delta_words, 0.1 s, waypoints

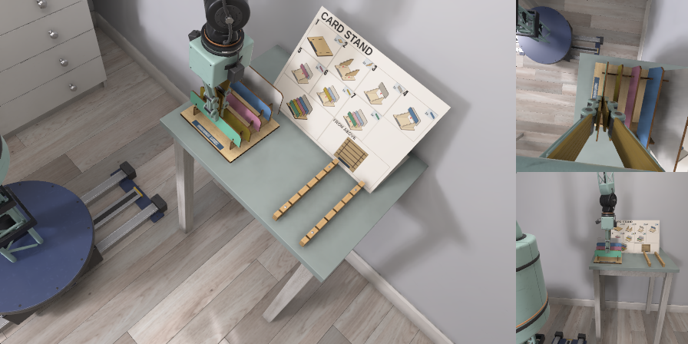R 9 852 672, -1 100 1, 71 0 70, 3. Base. Camera 947, 12 86 50, 99 -14 0

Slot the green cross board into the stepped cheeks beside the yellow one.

R down 14 tipaway 0 close 3 B499500500
